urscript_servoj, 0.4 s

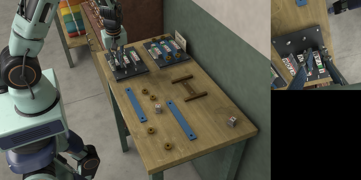R joints -4 32 31 124 -22 27 -40, 366 237 913, -1 12 -99, -100 1 1, 20. Torso joints 408. Base. Camera 182 -706 1622, 19 71 -68, 94 -34 -9
servoj([-0.0785, 0.5574, 0.5370, 2.1592, -0.3770, 0.4646, -0.6904])
rq_move(219)
set_torso([0.408])
set_base([0.000, 0.000, 0.0000])

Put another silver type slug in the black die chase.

servoj([-0.0855, 0.5639, 0.5295, 2.1591, -0.3827, 0.4578, -0.6853])
rq_move(228)
set_base([0.000, 0.000, -0.0001])
